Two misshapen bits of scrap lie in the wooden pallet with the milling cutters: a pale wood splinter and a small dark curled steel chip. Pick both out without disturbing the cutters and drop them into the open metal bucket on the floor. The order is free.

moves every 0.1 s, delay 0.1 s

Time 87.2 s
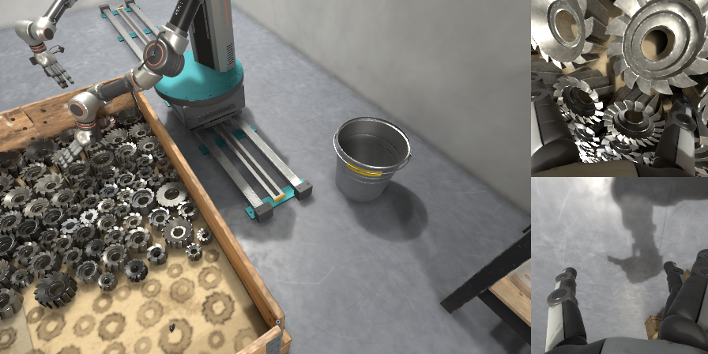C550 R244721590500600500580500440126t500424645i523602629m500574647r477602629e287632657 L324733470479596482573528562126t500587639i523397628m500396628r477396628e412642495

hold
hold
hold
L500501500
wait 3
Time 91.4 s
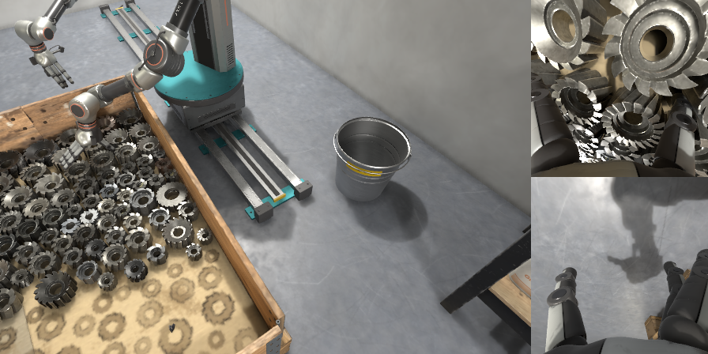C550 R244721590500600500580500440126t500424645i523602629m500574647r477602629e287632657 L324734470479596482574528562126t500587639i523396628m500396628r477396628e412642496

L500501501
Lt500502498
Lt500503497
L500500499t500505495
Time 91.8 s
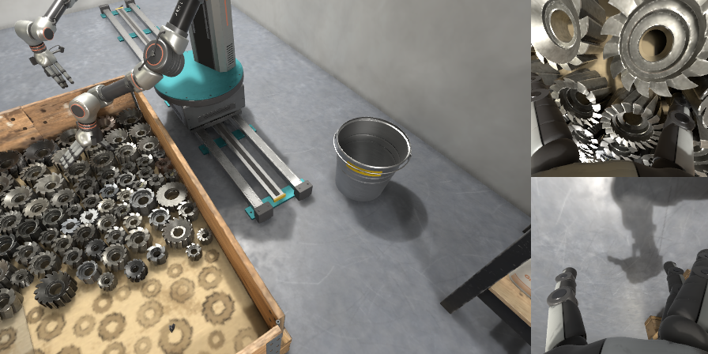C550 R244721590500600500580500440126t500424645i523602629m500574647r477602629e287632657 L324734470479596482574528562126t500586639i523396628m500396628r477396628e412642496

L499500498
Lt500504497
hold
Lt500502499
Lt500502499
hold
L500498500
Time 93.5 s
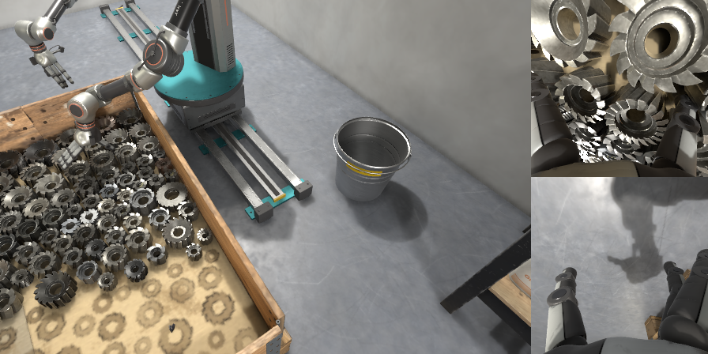C550 R244721590500600500580500440126t500424645i523602629m500574647r477602629e287632657 L324732469479596482573528562126t500589637i523396628m500396628r477396628e412642495

hold
hold
hold
hold
hold
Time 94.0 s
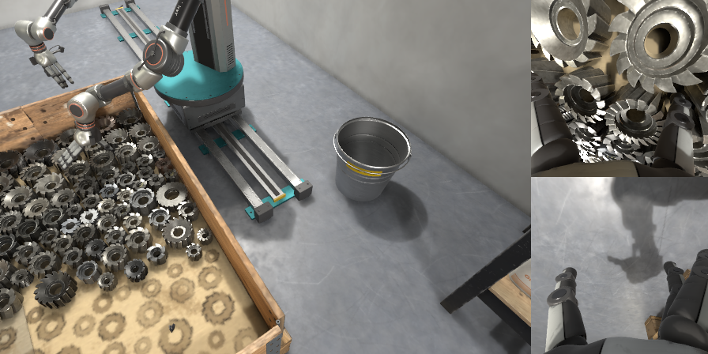C550 R244721590500600500580500440126t500424645i523602629m500574647r477602629e287632657 L324732469479596482573528562126t500584640i523396628m500396628r477396628e412642495

Lt500499500
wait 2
L501500502500500501500e504500495
L502501503499500502500t500501500e507501495
L502502502
L501503502
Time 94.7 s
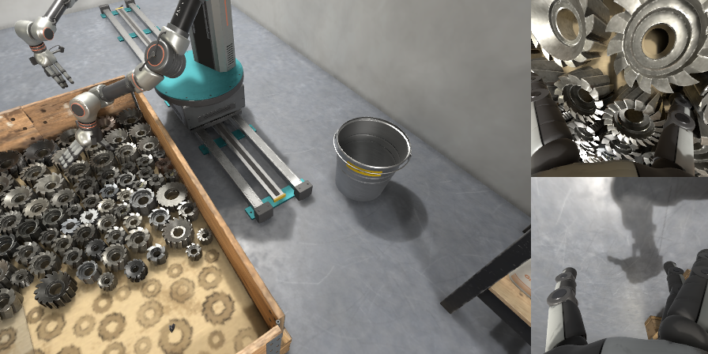C550 R244721590500600500580500440126t500424645i523602629m500574647r477602629e287633658 L324733469478596481573529562126t500585640i523396628m500396628r477396628e414642494

hold
hold
hold
L500501500
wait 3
L500499499499500501500t500499499
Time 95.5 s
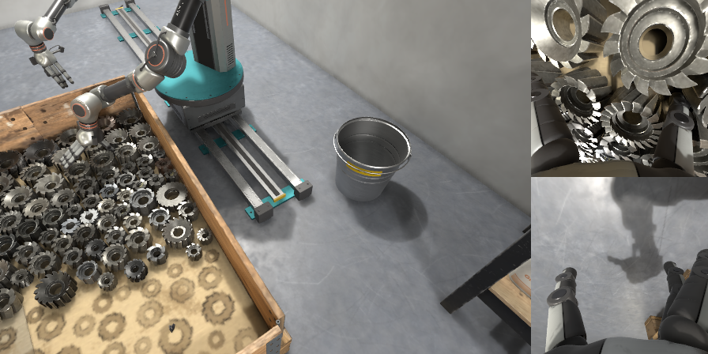C550 R244721590500600500580500440126t500424645i523602629m500574647r477602629e287632658 L324734470478596481573529562126t500585640i523396628m500396628r477396628e414642494

L500497499498500502500
hold
hold
L500500499t500501500
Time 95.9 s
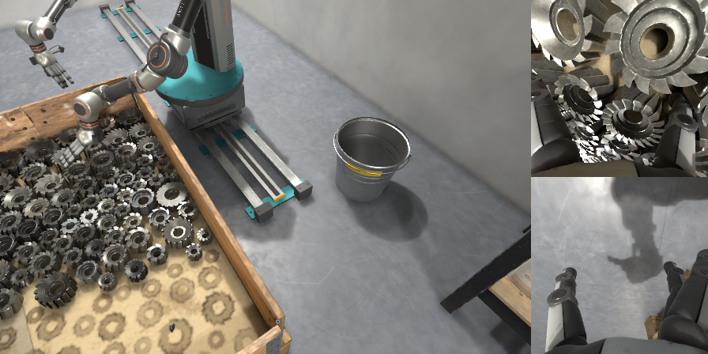C550 R244721590500600500580500440126t500424645i523602629m500574647r477602629e287632658 L324733469476595480572532562126t500585639i523396628m500396628r477396628e415642494

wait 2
Lt500500501
L500500500500500501500
L500499499499500502500
hold
Lt500498501
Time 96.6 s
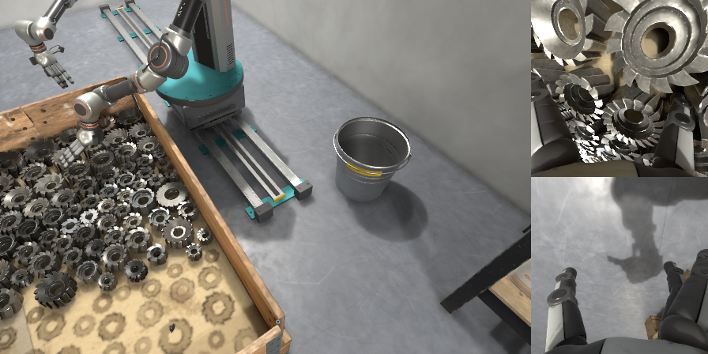C550 R244721590500600500580500440126t500424645i523602629m500574647r477602629e287632658 L324732469474594479572533561126t500586640i523396628m500396628r477396628e416643493

L500500500499500500500t500497501
Lt500497501
Lt500497501
L500499499500499500500
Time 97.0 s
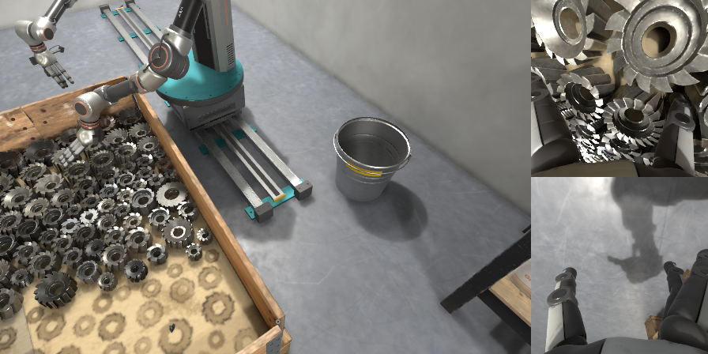C550 R244721590500600500580500440126t500424645i523602629m500574647r477602629e287632658 L324732469475594478572534561126t500584640i523396628m500396628r477396628e416643493

L501497498500496501500t500499501
L501497497499491501500t500499501
L501499497499487500500t500502500
L500500497500485500500
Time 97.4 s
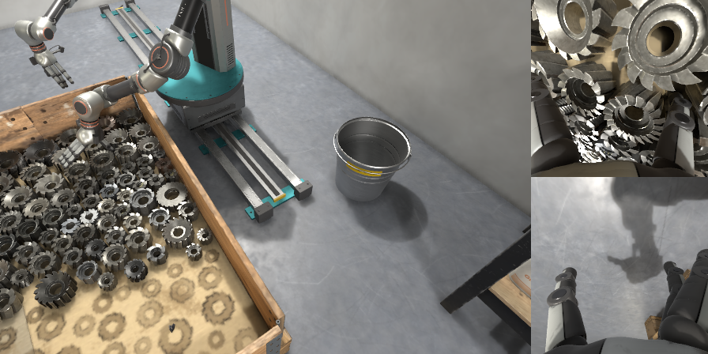C550 R244721590500600500580500440126t500424645i523602629m500574647r477602629e287632657 L325731468476594475565534568126t500583641i523396628m500396628r477396628e416644495

L499501498500485500500t500501499
L500502499500488500500
L500503500500493500500
hold
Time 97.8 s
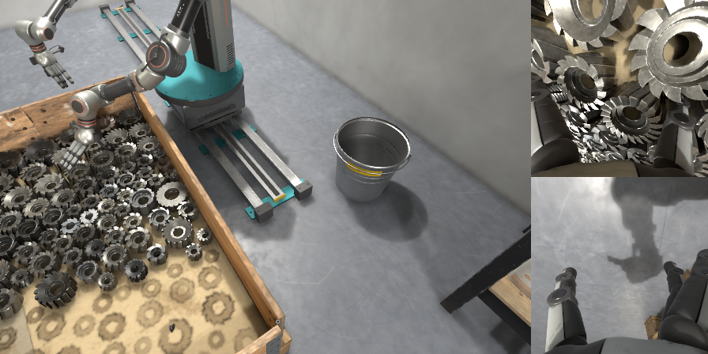C550 R244721590500600500580500440126t500424645i523602629m500574647r477602629e287632657 L325732467481594472551534579126t500584641i523396628m500396628r477396628e413644498

L500501500
hold
Lt500502500
hold
L500500499
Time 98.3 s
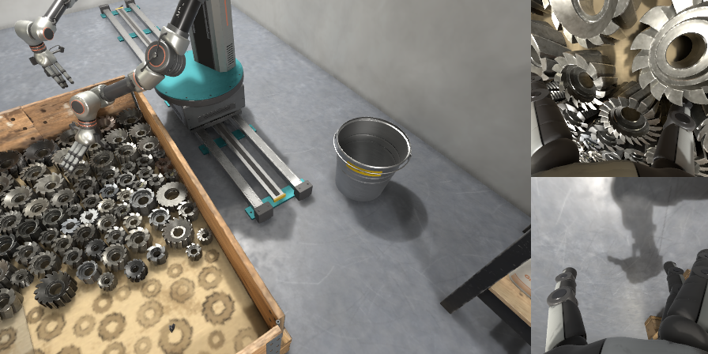C550 R244721590500600500580500440126t500424645i523602629m500574647r477602629e287632658 L325732467482594471550534580126t500586640i523396628m500396628r477396628e412644499

L499501498t500499500
L499501498500499500500
Lt500500499
Lt500499499
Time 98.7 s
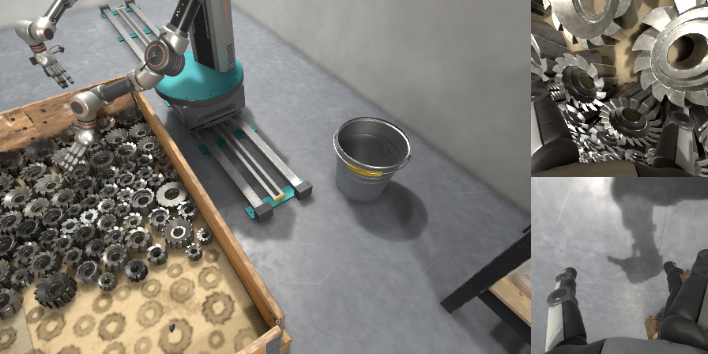C550 R244721590500600500580500440126t500424645i523602629m500574647r477602629e287632658 L325733467482594471549534580126t500585640i523396628m500396628r477396628e412644499

hold
Lt500499500
Lt500499501
hold
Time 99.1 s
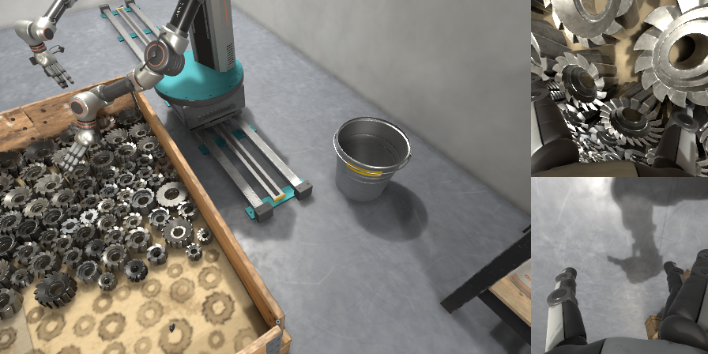C550 R244721590500600500580500440126t500424645i523602629m500574647r477602629e287632658 L325733467482594471549534580126t500584639i523396628m500396628r477396628e411644499

hold
L500501500
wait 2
L500500500
L500499500
L500499499499500501500
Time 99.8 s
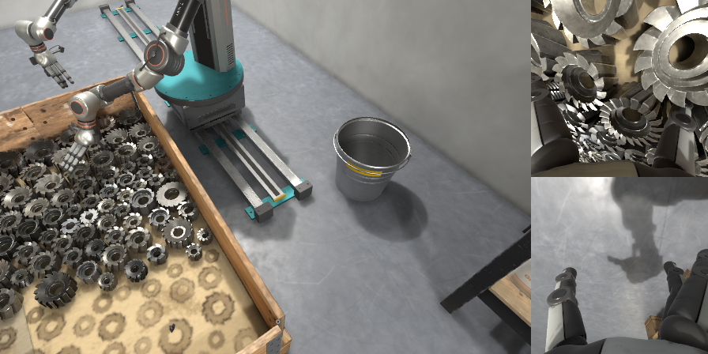C550 R244721590500600500580500440126t500424645i523602629m500574647r477602629e287632658 L325733467482594471549534580126t500584640i523396628m500396628r477396628e411644499

L500499499498500501500
L500499499
L500499499499500501500t500499501
hold
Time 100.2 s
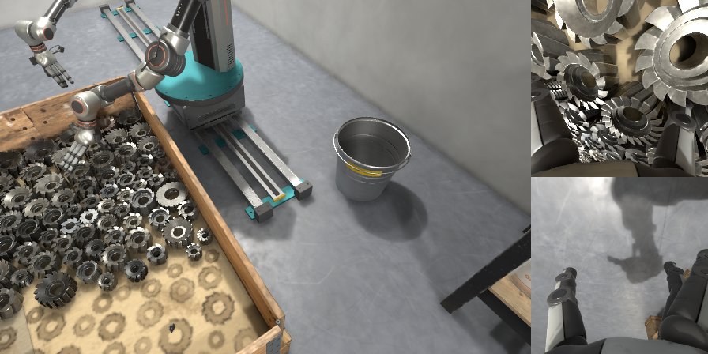C550 R244721590500600500580500440126t500424645i523602629m500574647r477602629e287632658 L325732466481593470549536580126t500584640i523396628m500396628r477396628e413644499

hold
L501498499496500502500t500499501
L501496499494500503500
L501497499496501502500
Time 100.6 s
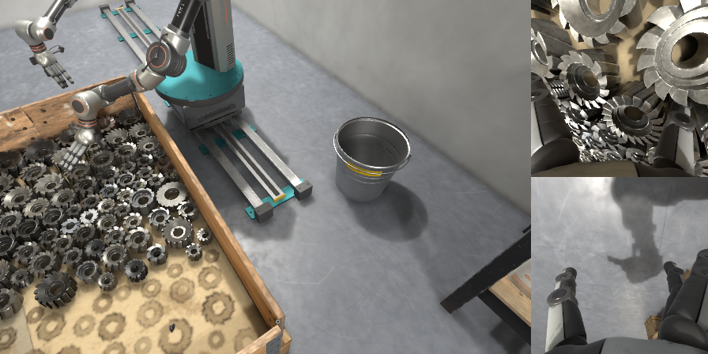C550 R244721590500600500580500440126t500424645i523602629m500574647r477602629e287632658 L325731466480592467548538579126t500585640i523396628m500396628r477396628e414645498

L501500499498501501500
hold
hold
hold
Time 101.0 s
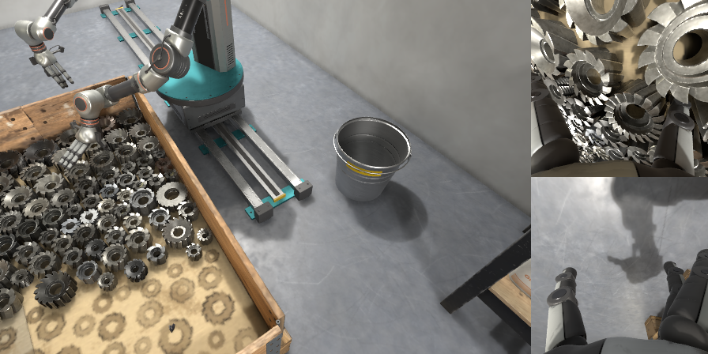C550 R244721590500600500580500440126t500424645i523602629m500574647r477602629e287632658 L325730466478591464548542577126t500585640i523396628m500396628r477396628e416646498

L500497500
L500493501
L500486501e506497491
L500479500e507496487
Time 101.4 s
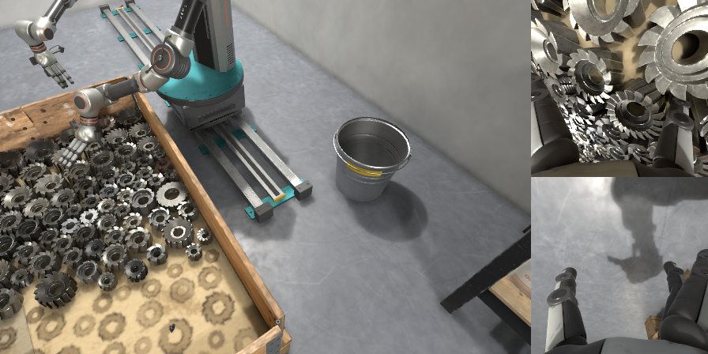C550 R244721590500600500580500440126t500424645i523602629m500574647r477602629e287632658 L325727466478591464548542577126t500584641i523396628m500396628r477396628e417645496

L500477500e507496488
L500477501e506496490
L500481501
L500487500
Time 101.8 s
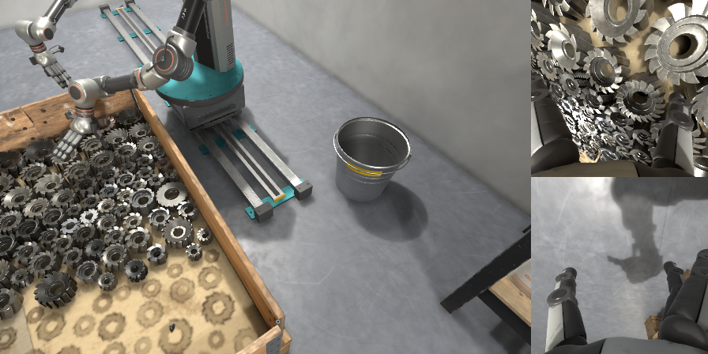C550 R244721590500600500580500440126t500424645i523602629m500574647r477602629e287632658 L325717466478591464548542577126t500584641i523396628m500396628r477396628e420643491

L500493499
L500497500
hold
hold
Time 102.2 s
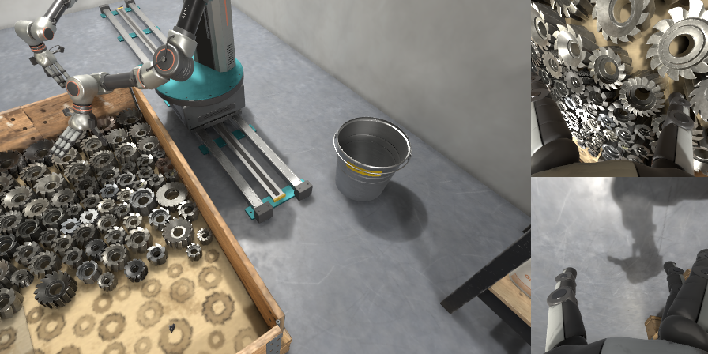C550 R244721590500600500580500440126t500424645i523602629m500574647r477602629e287632658 L325715466478591464548542577126t500584641i523396628m500396628r477396628e421643490

L500500500t500505496
Lt500510492
hold
hold
hold
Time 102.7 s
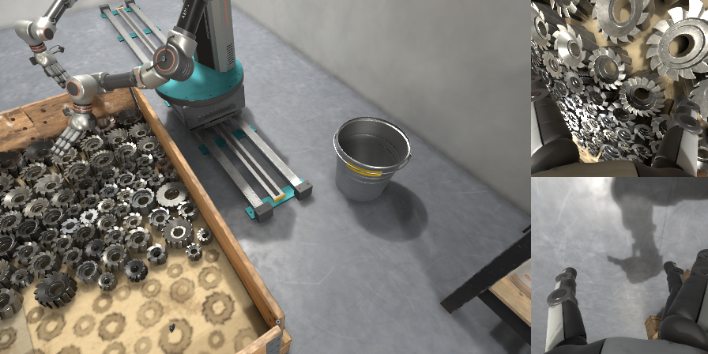C550 R244721590500600500580500440126t500424645i523602629m500574647r477602629e287632658 L325715466478591464548542577126t500591635i523396628m500396628r477396628e421643490

Lt500502499
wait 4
R500499500e499501502 L500499500e500502498
Re498503503 Le501506497
Re497505504 Le502509496
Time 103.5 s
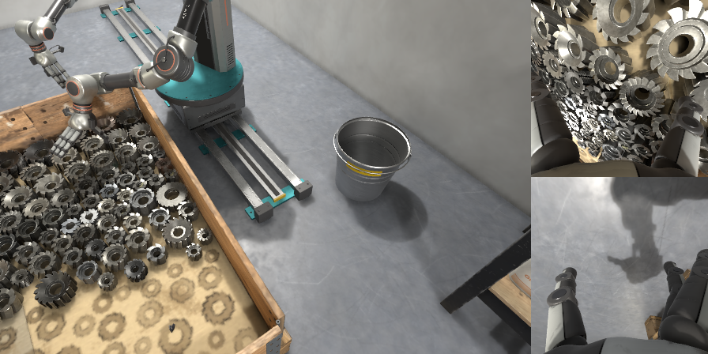C550 R244721590500600500580500440126t500424645i523602629m500574647r477602629e287633658 L325715466478591464548542577126t500594633i523396628m500396628r477396628e421644490

Re496507505 Le502511494
Re496508506 Le502513493
Re495508506 Le502514493
Re495509506 Le502515494
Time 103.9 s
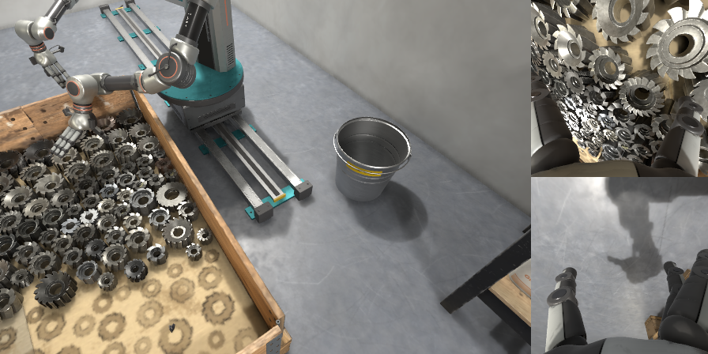C550 R244721590500600500580500440126t500424645i523602629m500574647r477602629e286636660 L325715466478591464548542577126t500594633i523396628m500396628r477396628e422648488

Re495509506 Le501515494
Re495509505 Le501514494
Re495508505 Le500514494
Re496508504 Le500513495
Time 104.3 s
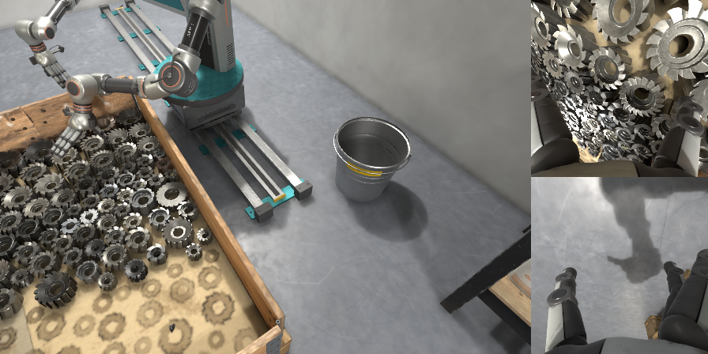C550 R244721590500600500580500440126t500424645i523602629m500574647r477602629e284639663 L325715466478591464548542577126t500594633i523396628m500396628r477396628e423655485

Re497507503 Le500510496
R500501500e498505502 L499501500e499508497
Re498504501 Le499506499
hold
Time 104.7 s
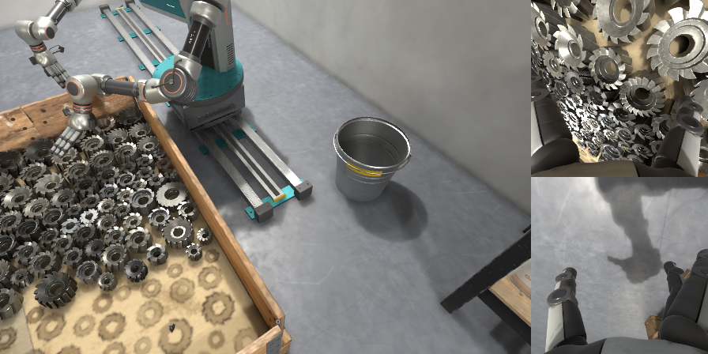C550 R244721590500600500580500440126t500424645i523602629m500574647r477602629e282642664 L325715466478591464548542577126t500594633i523396628m500396628r477396628e423660483

hold
hold
hold
hold
L499499502499503501500
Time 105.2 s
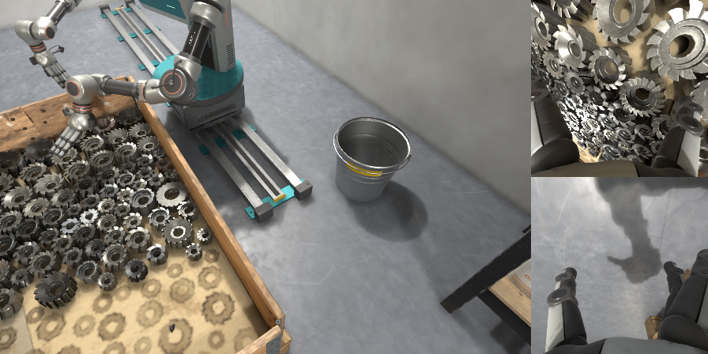C550 R244721590500600500580500440126t500424645i523602629m500574647r477602629e282643664 L325715466478591464548542577126t500594633i523396628m500396628r477396628e423660483

L497498503499506502500
L495496505498510502500
L493495506497513503500
L493495507497514504500
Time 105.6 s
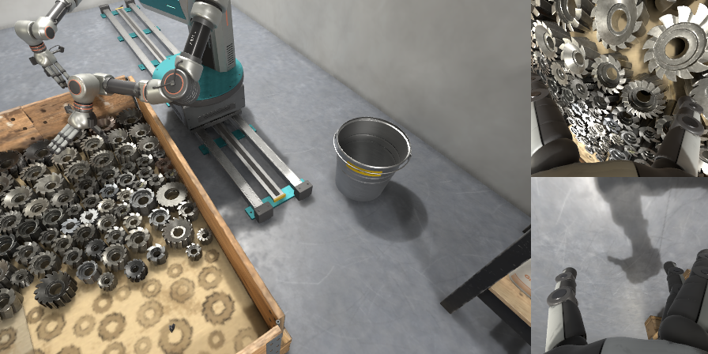C550 R244721590500600500580500440126t500424645i523602629m500574647r477602629e282643664 L323714468471589465555546570126t500594633i523396628m500396628r477396628e424660482

L494495508497514504500
L494495508497514503500
L495495508497514503500
L495495509497515504500e509495491
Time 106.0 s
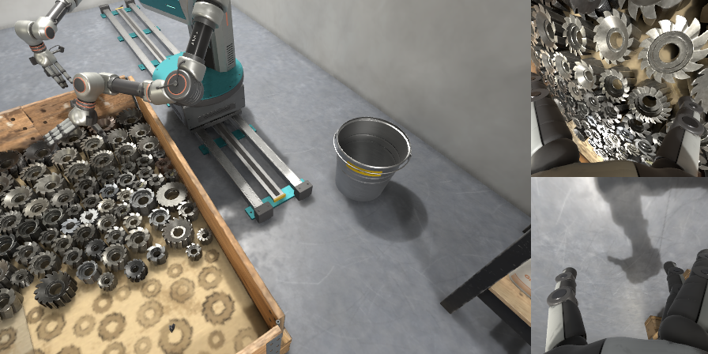C550 R244721590500600500580500440126t500424645i523602629m500574647r477602629e282643664 L320712471459586468566552554126t500594633i523396628m500396628r477396628e428660480

L496494509498515504500
L497495509498514504500
L497496509498514503500
L496497509499515502500
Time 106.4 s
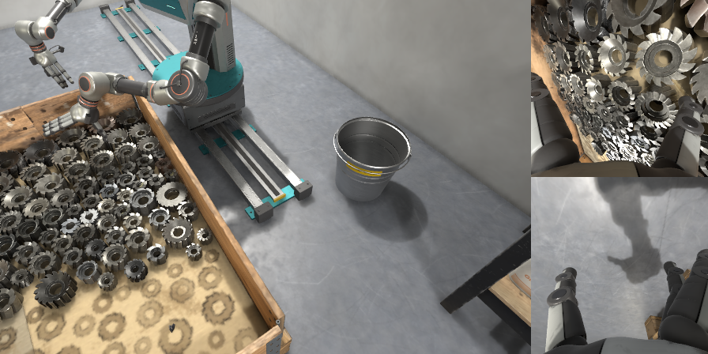C550 R244721590500600500580500440126t500424645i523602629m500574647r477602629e282643664 L318709476447581476574558534126t500594633i523396628m500396628r477396628e432657476

L496498510500516502500
L497499510500517502500
L498499510500517502500
L499499510501517501500
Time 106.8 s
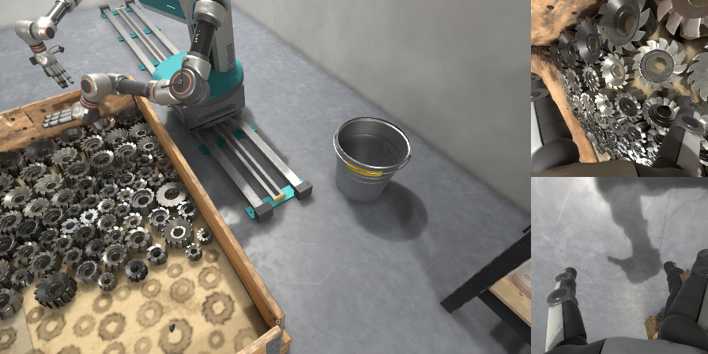C550 R244721590500600500580500440126t500424645i523602629m500574647r477602629e282643664 L316708480441580488578560517126t500594633i523396628m500396628r477396628e434655473

L499499509501517501500e501484487
L500499510500517501500
L501499511500517501500
L502499510501517501500
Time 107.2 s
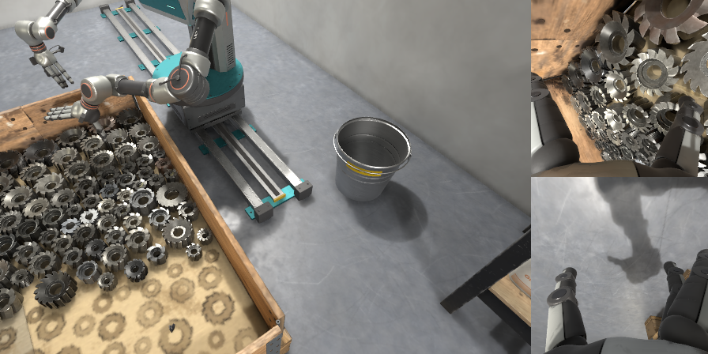C550 R244721590500600500580500440126t500424645i523602629m500574647r477602629e282643664 L316708485439579503579561496126t500594633i523396628m500396628r477396628e435649469

L502499510501517501500
L502498510501517501500
L503499510501517501500
L504499509500517501500
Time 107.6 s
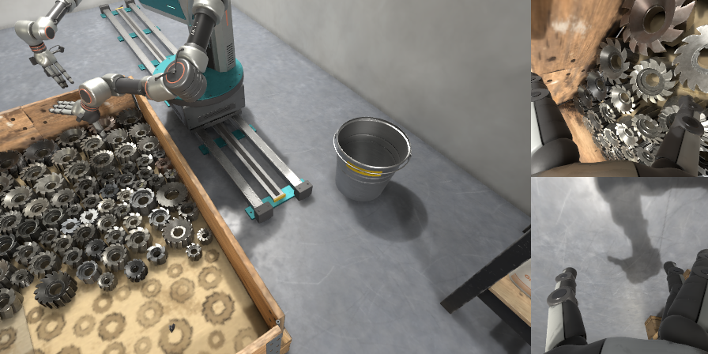C550 R244721590500600500580500440126t500424645i523602629m500574647r477602629e282643664 L317707490440578520574563476126t500594633i523396628m500396628r477396628e434642464

L504498509500517501500
L505499509501517500500
L506500509500517500500
L506500509499518500500e488484497
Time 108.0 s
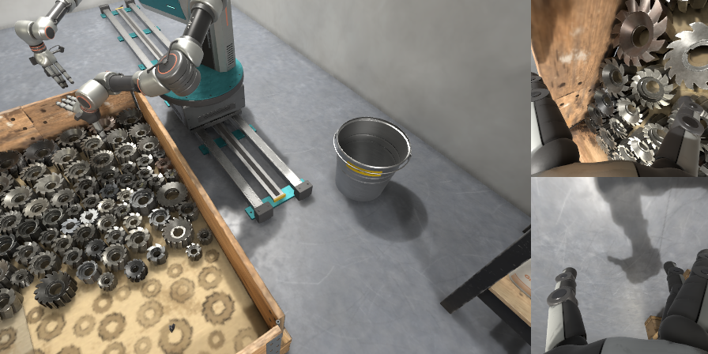C550 R244721590500600500580500440126t500424645i523602629m500574647r477602629e282643664 L319707495446577535564564458126t500594633i523396628m500396628r477396628e431634461

L506502509499518499500e488487499
L506502509499518499500
L507503509499518499500
L507502508498517499500
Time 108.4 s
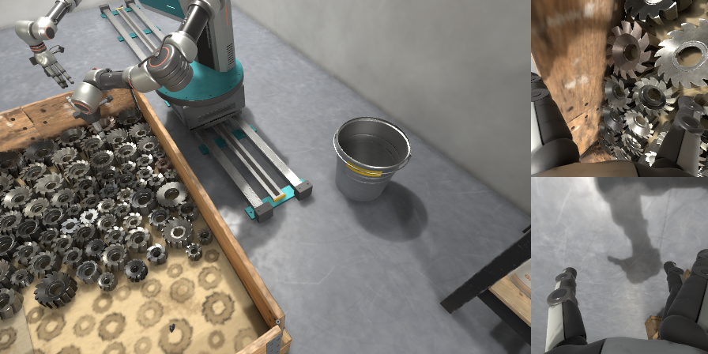C550 R244721590500600500580500440126t500424645i523602629m500574647r477602629e282643664 L323708499459578548549563440126t500594633i523396628m500396628r477396628e426630461

L508503508498517498500
L508503507499518498500
L508502506499518499500
L509503506498518499500
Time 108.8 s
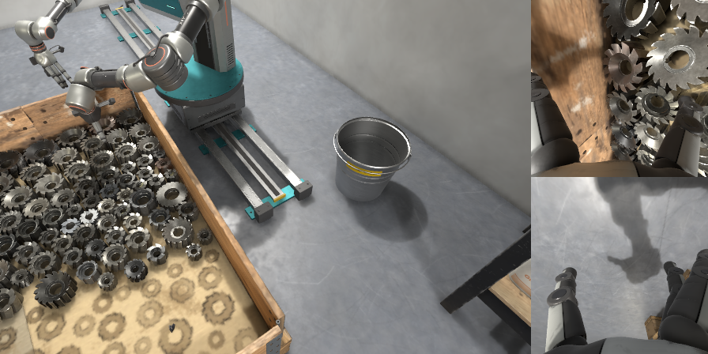C550 R244721590500600500580500440126t500424645i523602629m500574647r477602629e282643664 L326709502472579554534561429126t500594633i523396628m500396628r477396628e422630463

L509503505498517499500e488497504
L510503504498517499500
L510502503498518499500
L510502502498517499500
